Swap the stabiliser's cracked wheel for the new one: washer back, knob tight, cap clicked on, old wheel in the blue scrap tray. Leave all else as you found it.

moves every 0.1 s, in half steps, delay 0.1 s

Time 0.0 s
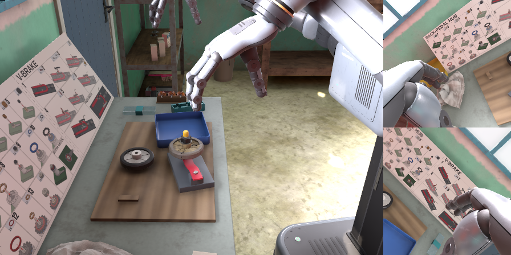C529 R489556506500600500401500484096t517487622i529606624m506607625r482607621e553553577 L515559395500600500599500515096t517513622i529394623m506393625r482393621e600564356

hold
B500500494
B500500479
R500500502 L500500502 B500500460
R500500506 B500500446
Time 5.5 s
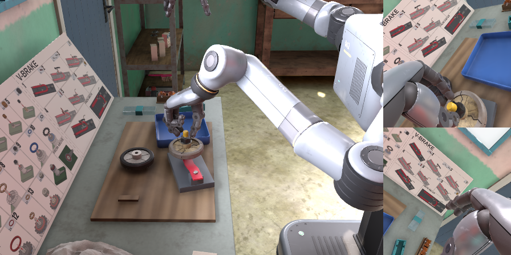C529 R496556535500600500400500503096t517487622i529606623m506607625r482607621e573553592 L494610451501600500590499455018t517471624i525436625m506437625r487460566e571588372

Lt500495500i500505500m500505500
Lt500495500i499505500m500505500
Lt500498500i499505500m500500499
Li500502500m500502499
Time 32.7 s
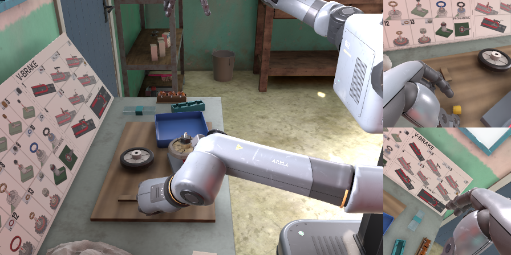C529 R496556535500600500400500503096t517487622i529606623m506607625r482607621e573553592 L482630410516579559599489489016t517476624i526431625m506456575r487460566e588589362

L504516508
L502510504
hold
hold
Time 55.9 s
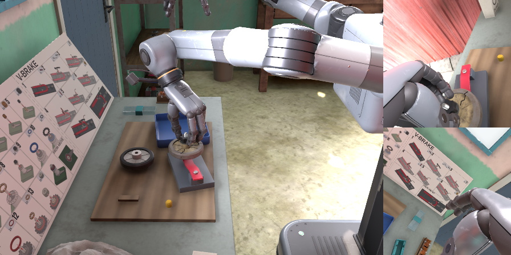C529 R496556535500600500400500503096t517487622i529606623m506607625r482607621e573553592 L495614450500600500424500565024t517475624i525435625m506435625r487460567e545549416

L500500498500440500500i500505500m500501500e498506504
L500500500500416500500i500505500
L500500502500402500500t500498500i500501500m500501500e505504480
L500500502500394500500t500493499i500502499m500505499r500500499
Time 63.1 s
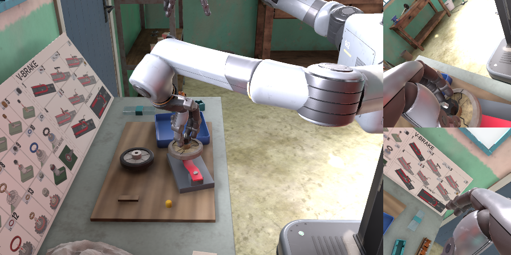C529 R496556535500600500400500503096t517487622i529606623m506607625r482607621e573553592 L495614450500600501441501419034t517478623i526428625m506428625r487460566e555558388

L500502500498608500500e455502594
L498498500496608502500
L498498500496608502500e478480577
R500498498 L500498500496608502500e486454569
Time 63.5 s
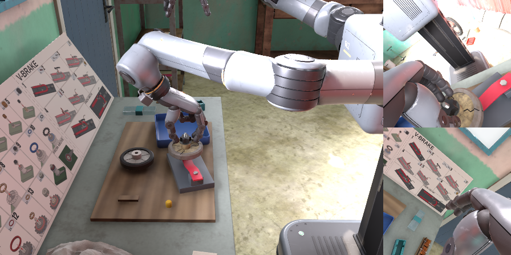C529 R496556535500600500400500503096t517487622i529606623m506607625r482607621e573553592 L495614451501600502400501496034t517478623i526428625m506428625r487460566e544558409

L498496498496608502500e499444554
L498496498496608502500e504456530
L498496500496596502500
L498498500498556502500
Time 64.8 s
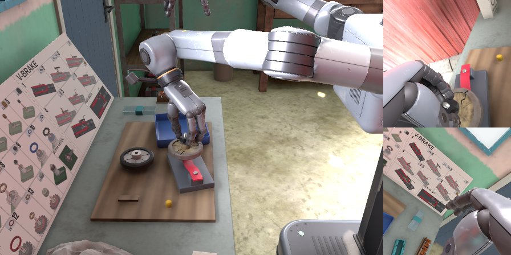C529 R496556535500600500400500503096t517487622i529606623m506607625r482607621e573553592 L494614450500600500426500567023t517474624i525435625m506434625r487460566e545550416

L502500498500482500500t500501499m500506499e500496504
L502500498500458500500t501493499i500505499m500502499
L500500498500434500500t502486497i499508498m500502498r500500498
L500500498500412500500t502485497r500500497e498508492
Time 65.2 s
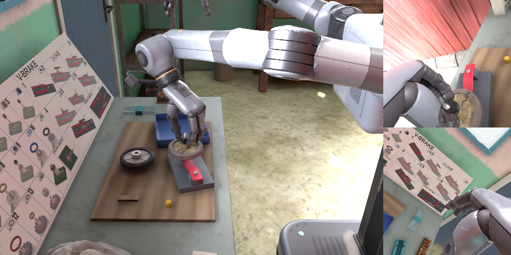C529 R497556535500600500400500503096t517487622i529606623m506607625r482607621e573553592 L495614450500600500413500549021t516475624i525437625m506437625r487460566e544551416

L502500498500400500500t502486497m500504498
R500498498 L502500498500394500500t502486497i499508498r500500497e510496459
L502500498500392500500t502484496i499509497m500506498r500500497
L502500498500392500500
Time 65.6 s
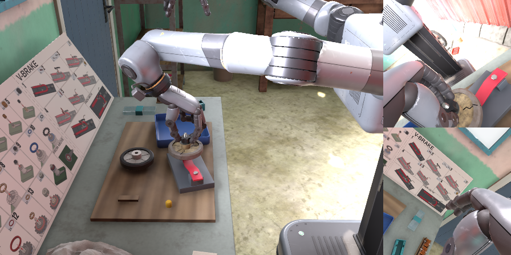C529 R496556535500600500400500503096t517487622i529606623m506607625r482607621e573552592 L495614450500600500403500477020t516473624i525437625m506436624r487460563e547550408

L502500498500392500500r500500497e539496408
L500500498502392500500t503485496
L500500498502392502500r500499497
L500500500500392502500
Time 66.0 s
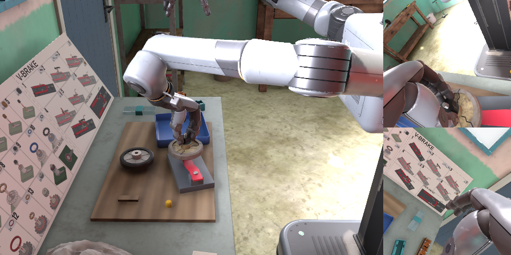C529 R496556535500600500400500503096t517487622i529606623m506607625r482607621e573552592 L495614450501600500450500414019t516472624i525436625m506436624r487460559e556548389

L500500500500394502500
L498500500502398502500i499510497r500499499e565458454
L498500500500404502500
L498498500500418502500
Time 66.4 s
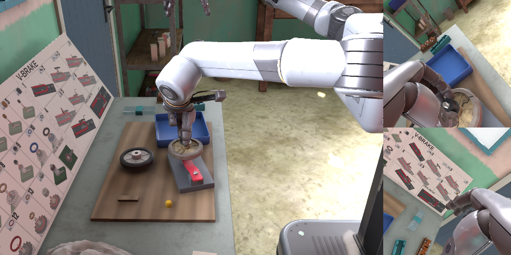C529 R497556535500600500400500503096t517487622i529606623m506607625r482607621e573552592 L495614450501600499525499403019t517472624i525436625m506437624r487458557e569539379

L498500500502434502500e532448506
L498500500502440502500
L498498500500442502500e517446527
L500498500500444500500e511472515
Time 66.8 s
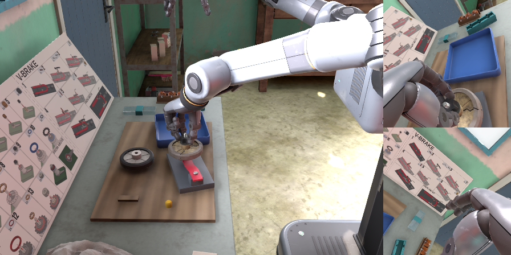C529 R497556535500600500400500503096t517487622i529606623m506607625r482607621e573553592 L494614450500600500565500424019t517472624i525436625m506437624r487458557e574531381

L500500502500446500500e504504494
R500500498 L498500502500446500500e497526482
L498498500500436502500e487538481
L498498500500414502500
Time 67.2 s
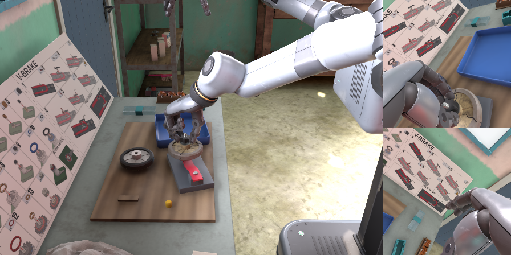C529 R496556535500600500400500503096t517487622i529606623m506607625r482607621e573553592 L494614450501600500592499461019t517472624i525437625m506437624r487458557e574532380

L496498500500398500500
L496498500500394500500
L496498500500392502500
L496498498500392502500e447484585
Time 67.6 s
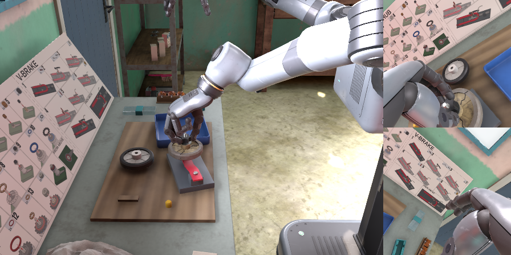C529 R497556535500600500400500503096t517487622i529606623m506607625r482607621e573552592 L494614450501600500597499524019t517473624i525437625m506437624r487458557e567531387

L496498498500392500500
L496498498500392500500e455498590
L498498498498392500500e461504588
L498498496498392500500e465510582
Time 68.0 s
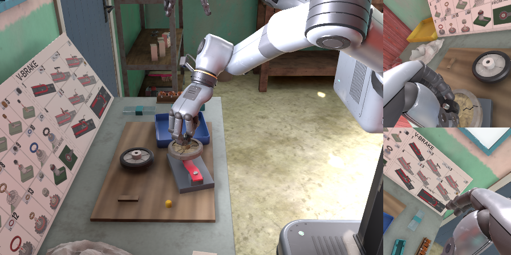C529 R497556535500600500400500503096t517487622i529606623m506607625r482607621e573553592 L494614450499600500541500591019t516474624i525438625m506438624r487458557e555530409

L498498496500392498500
L500500496500390498500e478512577
L500500498500410500500e492498576
R500500498 L498498500500454500500i499507498m500503499r500499499
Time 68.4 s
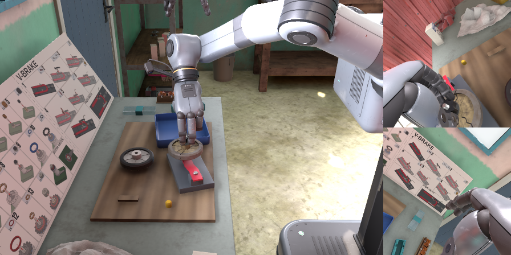C529 R496556535500600500400500503096t517487622i529606623m506607625r482607621e573553592 L494614450500600499464501593019t515474624i525438625m506438624r487458557e551532424

hold
L498498498
hold
L498498498502504500500t502491498i500504499m500503499
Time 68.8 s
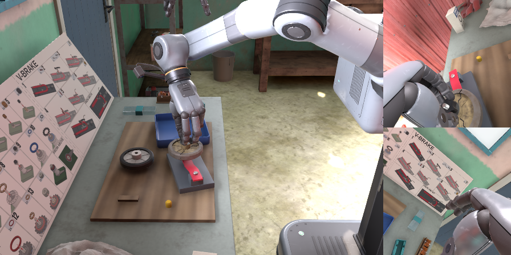C529 R496556535500600500400500503096t517487622i529606623m506607625r482607621e573553592 L494614450500600499454501589020t515473624i525438625m506437624r486457556e550533426

L498498500502512500500t500499500i500501500m500501500
L498498500502514500500t500501500i500499500m500499500
L498500502502510500500t500502500i500499500m500498500
R500500502 L498500504502520500500t500502500i500498500m500497500
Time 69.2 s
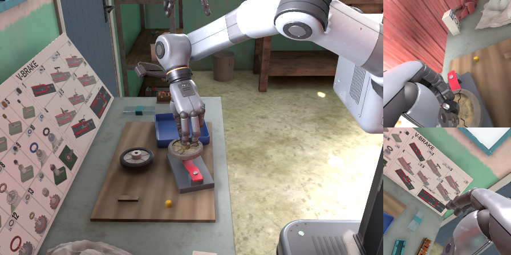C529 R496556535500600500400500503096t517487622i529606623m506607625r482607621e573553591 L494613450500600500460501592023t515475624i525436625m506436625r486457556e551532425

L500500504500548500500t500502500i500497500m500497500e515476489
L500500502500576500500t501505500i501491500m500493500r500501503
L502498500500594500500t501503500i501493500m500493500r500501505
L502498500502604500500r500501505e537464442
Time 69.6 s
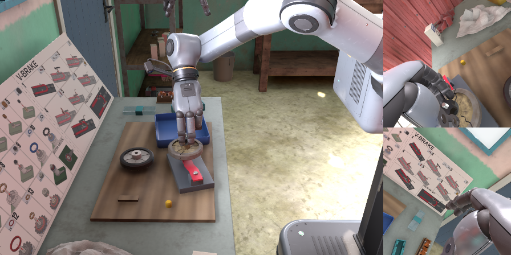C529 R496556535500600500400500503096t517487622i529606623m506607625r482607621e573553592 L494613450500600499501501600031t516478624i526430625m506430625r487458558e555526419

L502500500502606500500t501500500m500499500r500501505
L502500502500606500500r500501505
L502502502500606500500r500501504e538510398
L502502500502608500500t500499500r500501503e539536380
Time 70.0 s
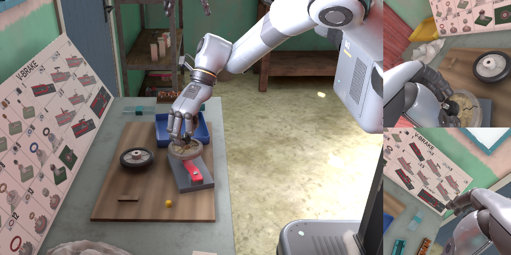C529 R496556535500600500400500503096t517487622i529606623m506607625r482607621e573553592 L494613451500600499572500569035t517479624i526428625m506428625r487459564e563523402

L502500498502606500500
L502500498502606500500i500500499e547544404
L502500498502606500500e545548418
L500500496502598500500
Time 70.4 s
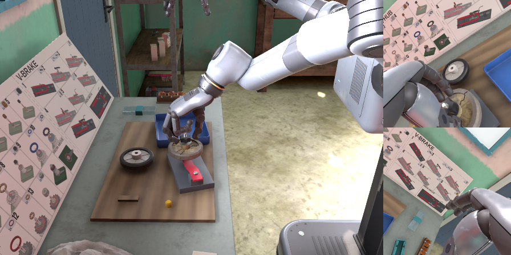C529 R496556535500600500400500503096t517487622i529606623m506607625r482607621e573552592 L495614451500600499600500496034t517478624i526428625m506428625r487460566e572532381

L496500494502582500500
L496500496502568500500
L498498498500564500500e500510496
L498498498500564500500e491530489
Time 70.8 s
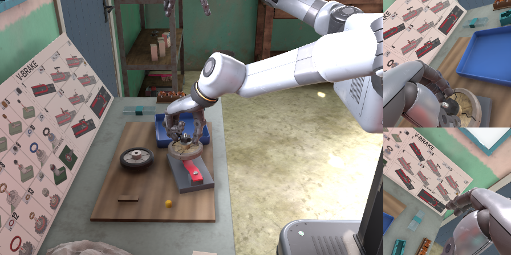C529 R496556535500600500400500503096t517487622i529606623m506607625r482607621e573552592 L495614450500600500583500445034t517478624i526428624m506428625r487460566e575534378

L500502498500564498500e483550485
L500502498500566498500e477560487
L500502498500578500500e464572496
R500500500 L500500498500592500500
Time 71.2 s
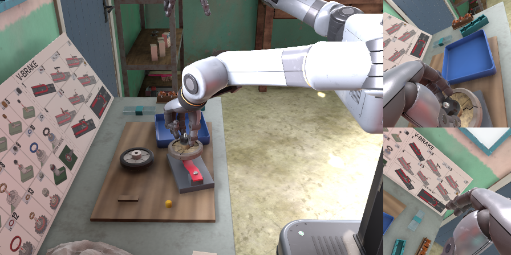C529 R496556535500600500400500503096t517487622i529606623m506607625r482607621e573553592 L495613450500600500542500409034t517478624i526428624m506428625r487460566e570547375

L502500498500602498500
L500498502500608498500
L500500502500608500500
L500502502500608500500e435528581
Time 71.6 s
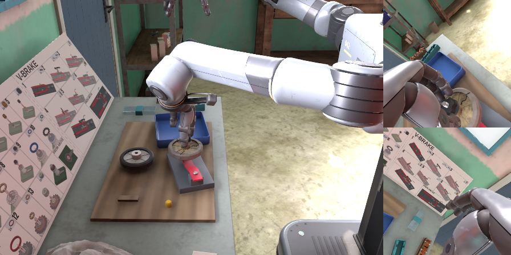C529 R496556535500600500400500503096t517487622i529606623m506607625r482607621e573553592 L495613450500600501468501405034t517478624i526428624m506428625r487460566e557557385

L500502500498608500500
L500498500496608500500e451504593
L500498500496608500500
L498498500496608502500e471490581
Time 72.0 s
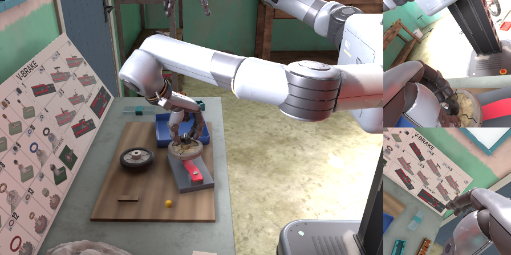C529 R496556535500600500400500503096t517487622i529606623m506607625r482607621e573553592 L495614450500600502414501449034t517478624i526428624m506428625r487460566e548560399

L498500500496608502500e484462575
L498496500496608502500e494440566
L498496498496608502500e502448542
L498496498498608502500e507458516
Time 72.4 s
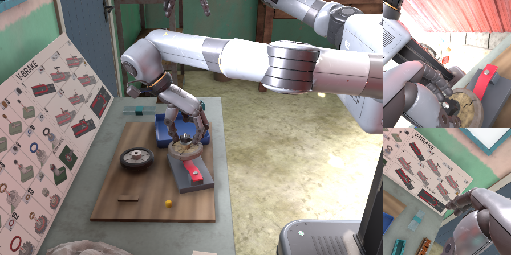C529 R496556535500600500400500503096t517487622i529606623m506607625r482607621e573553592 L495614450501600501406500535034t517478624i526428624m506428625r487460566e544551416

L498498498498576502500
L498498498498532502500
hold
hold
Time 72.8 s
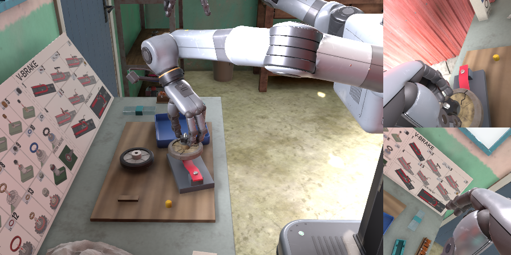C529 R497556535500600500400500503096t517487622i529606623m506607625r482607621e573553592 L494613450500600500431500572034t517478624i526428624m506428625r487460566e545548416

L500498500500492500500t500498500m500501500
L502498500500486500500t500494500i500504500m500505500
L502500500500488500500m500505500
L500500498t500495500i500504500m500505500
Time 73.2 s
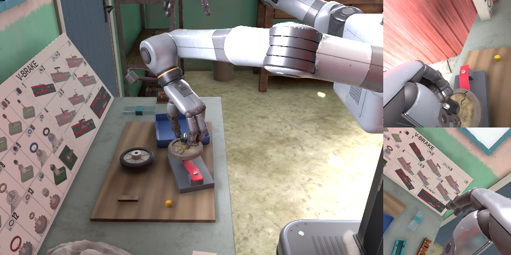C529 R496556535500600500400500503096t517487622i529606623m506607625r482607621e573553592 L494613450500600500426500568029t517475624i526429624m506431625r487460566e545549416

L500500498498494500500t500500499i500504501m500505500
L500500498498486500500i500504501m500505500e502496506
L500500498500464500500t501500500i500505500m500505500
L500498500500440502500t501500500i499507499m500503500
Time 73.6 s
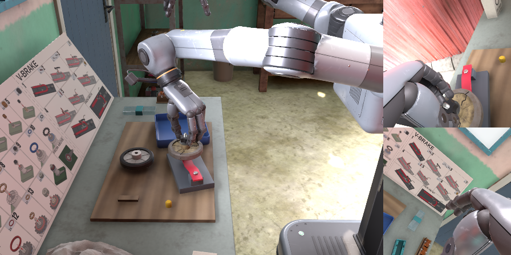C529 R496556535500600500400500503096t517487622i529606623m506607625r482607621e573553592 L494613450500600500421500561024t516475623i525434625m506436625r487460566e545549417

L502500498500416500500i499507499m500501499e498508494
L500500498502400500500t501496499i500502499m500503498
L500500500502394500500t501489498i500503499m500505498r500500498e508498462
L500500502500392500500t501484496i500506498m500509497r500500497
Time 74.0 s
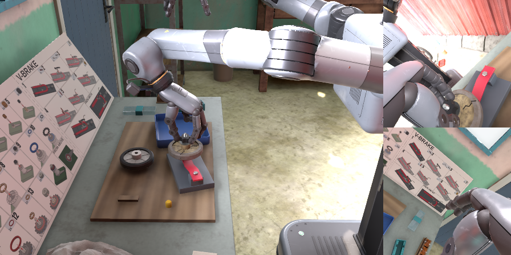C529 R496556535500600500400500503096t517487622i529606623m506607625r482607621e573553592 L495613450500600500400500501022t517475623i525437625m506436625r487460566e545550413

L500498502500392500500t501483496i499508498m500509497
L500498500502392500500m500510496r500500497e535504406
L500498500502392502500t501485496r500500497e548510395
L498498500500392502500
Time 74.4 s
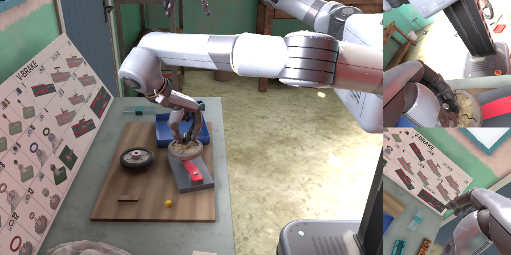C529 R496556535500600500400500503096t517487622i529606623m506607625r482607621e573553592 L495613450500600499423500436020t517473623i525437625m506437625r487460563e550549400

L498498500500390502500i499508497r500500497
L496498500502392502500
L496498498502396502500e567458448
L496498498500400502500r500499498
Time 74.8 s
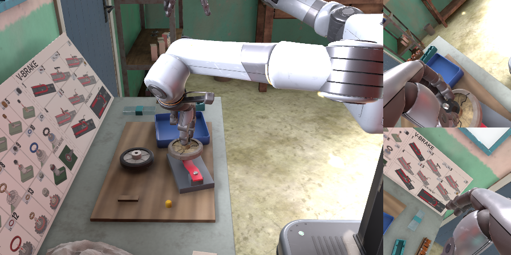C529 R497556535500600500400500503096t517487622i529606623m506607625r482607621e573553592 L495613450501600499502499400019t517473623i525437625m506437625r487460559e566544380

L496498498500412502500
L496496498502428504500e536452498
R498500498 L496496498500438504500r500499499
L498496498500440502500
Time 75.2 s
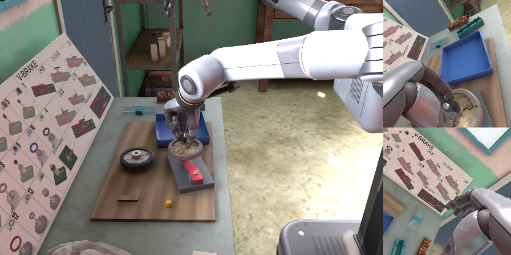C529 R497556535500600500400500503096t517487622i529606623m506607625r482607621e573553592 L494613450501600500559499420019t517473623i525437625m506437625r487459558e574533379

L498496498500440502500e514480503
L498496498500442502500e507512488
L498496498500442502500e499528482
L498496498500430502500
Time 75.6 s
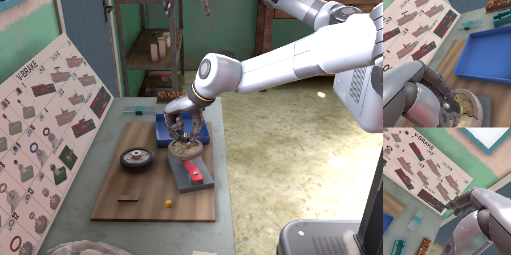C529 R496556535500600500400500503096t517487622i529606623m506607625r482607621e573553592 L494613450501600500588499453019t518473623i525437625m506437625r487458557e575533378

L498496498500410502500
L498496498498396502500t499485496m500509497r500499499
L498494498498394502500
L496494498498392502500e446478579
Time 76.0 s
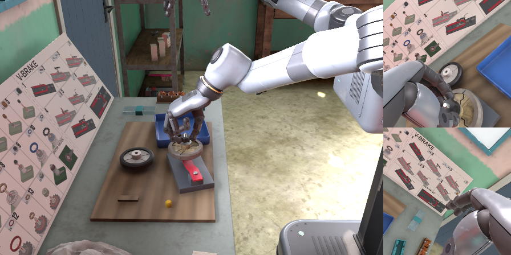C529 R496556535500600500400500503096t517487622i529606623m506607625r482607621e573553592 L494613450501600500598499519020t517473623i525437624m506438625r486457557e567533386

L498496498498392502500
L498494498498392502500e451490589
R502500500 L498494498500394500500
L500494498500394500500e463500586
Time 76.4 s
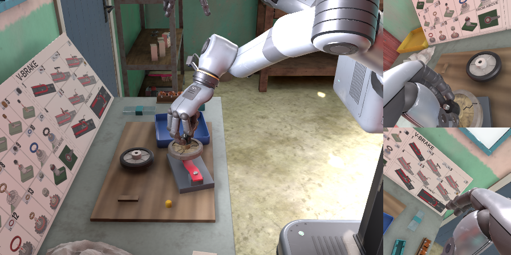C529 R496556535500600500400500503096t517487622i529606623m506607625r482607621e573553592 L494613450500600500563500578020t516474624i525439624m506438625r486457556e559531400

R502498500 L500496498498392500500t501483495i500506498
L502496498498392500500e474512577
L502496498500394500500e483502583
L502494500500422500500e492498564
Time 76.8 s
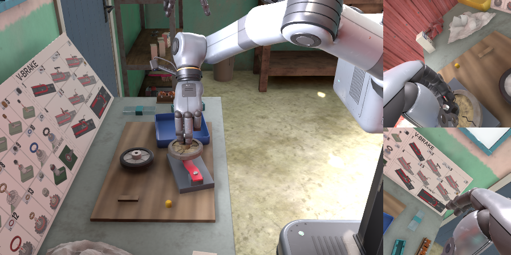C529 R496556535500600500400500503096t517487622i529606623m506607625r482607621e573553592 L494613449500600500477500597019t515474623i525439624m506437625r486457556e551532421

L500496502500464500500
L500500500
Lt502485496
Lt502489498i500504499m500508497
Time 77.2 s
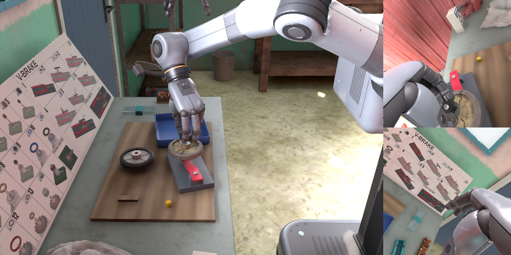C529 R496556535500600500400500503096t517487622i529606623m506607625r482607621e573553592 L494612450500600500453500588019t515473623i525438624m506437625r486457556e551533425

L500486500e506488504
L500466500e513474513
L500458500500526500500e522462505
L500466500500566500500t502487497i500505499m500508496e531456482
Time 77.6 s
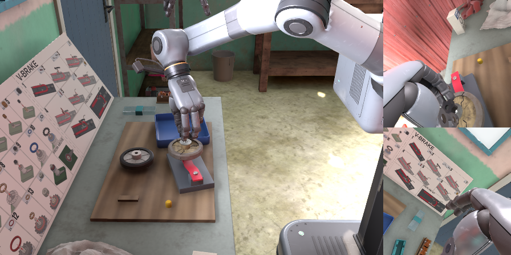C529 R496556535500600500400500503096t517487622i529606623m506607625r482607621e573553592 L494608450500600500455500590020t516474623i525438624m506437625r486457556e553528426

L491484487500590500500t502486497i500506499m500509496e529466448
L478498471500596500500t502485496i500507498
R498500496 L466512456500596500500t501484496m500509496
R498500496 L461526450500598500500
